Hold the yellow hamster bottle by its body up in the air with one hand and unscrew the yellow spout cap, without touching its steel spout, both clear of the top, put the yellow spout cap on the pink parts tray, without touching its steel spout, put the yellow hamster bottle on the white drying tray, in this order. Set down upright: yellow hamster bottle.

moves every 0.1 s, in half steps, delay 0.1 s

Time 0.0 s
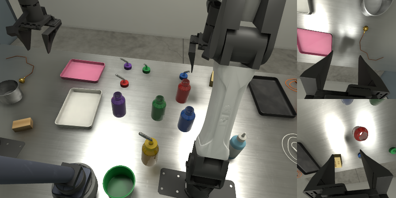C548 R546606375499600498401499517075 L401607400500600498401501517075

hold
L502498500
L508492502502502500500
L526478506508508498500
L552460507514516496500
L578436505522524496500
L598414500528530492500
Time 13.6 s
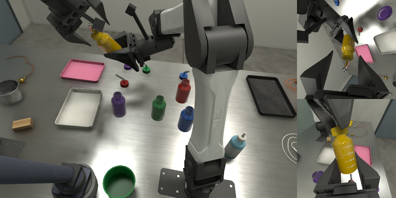C548 R465586377406532492483473595043 L464572374535576554430560461075

L504496494558592527500
L502498490559592529500
L498500490559592529500
L494502490559592529500
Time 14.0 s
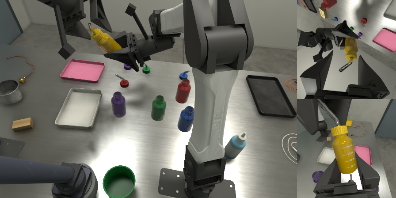C548 R465586377406532492483473595043 L466571373554565554416549525075

L492504494561592529500
L490504496561592529500
L490504502561590529500
L488504506561588531500
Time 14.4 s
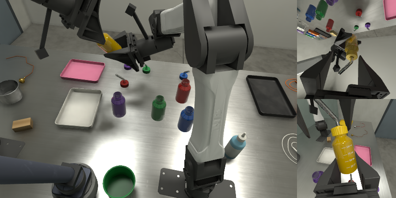C548 R465586377406532492483473595043 L465572372572559536453504588075

L490502508561588533500
L496498512561586531500
L504498512552576527500
L506500512542560523500
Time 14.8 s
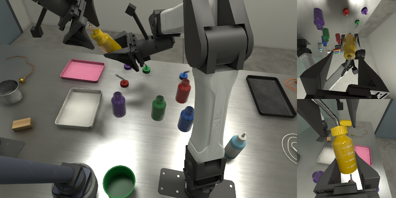C548 R465586377406532492483473595043 L463573373574565517514460591075

L504500508524536514500
L502500504
hold
L502498502500502500500
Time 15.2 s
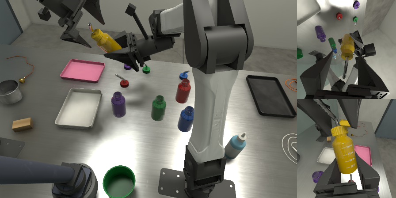C548 R465586377406532492483473595043 L463573375571570510543447573075

hold
hold
L504502504498496502485
L508506506496494504460
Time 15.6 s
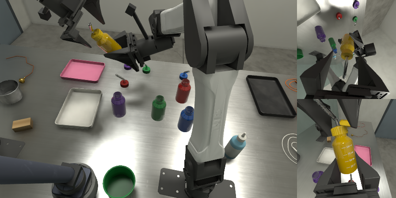C548 R465586377406532492483473595043 L463573375571570510543446573075

L506506506498494504460
L504502502500498502477
L504498500500500500500
L504498500498496498500
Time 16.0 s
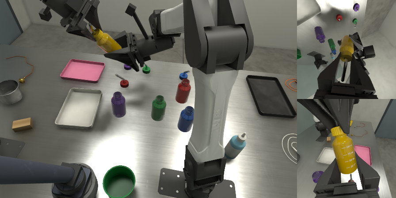C548 R465586377406532492483473595043 L464574375569571511542448575031

L502496500486478492500
L500496500470454483490
L500496498456432475500
L502496496445418471500
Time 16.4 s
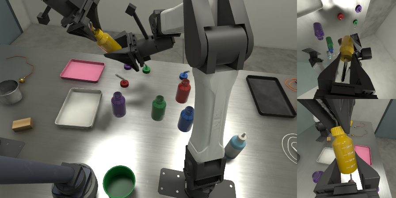C548 R465586377406532492483473595043 L464574376571569514527455585031

L500494498441408469500
L500494498441408467500
L500494498441406467500
L500494498441408469500
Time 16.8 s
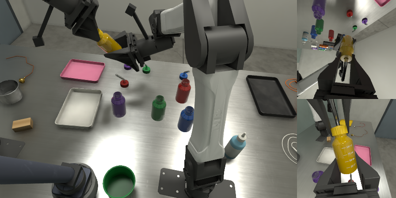C548 R465586377406532492483473595043 L464574375571565528474487596031

L502494498441408469500
L502492498441408469500
L502492498441408469500
L502492500439406469500
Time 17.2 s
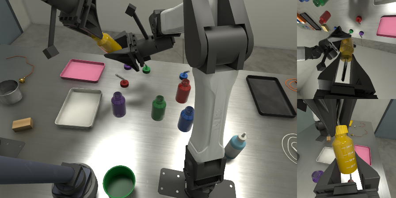C548 R465587377406533492483472594043 L464574375559567545421536550031

L502492500439406469500
L502492500441408471500
L502492502441408471500
L502494502441410471500
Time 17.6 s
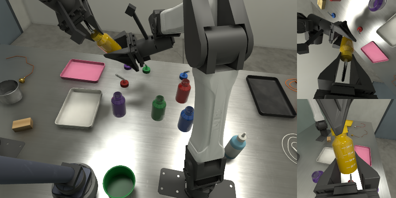C548 R465586377406532492482472594043 L464574375546575548420558485031

L500494502448418475500
L500494502458434479533
L500494502476460488500
hold
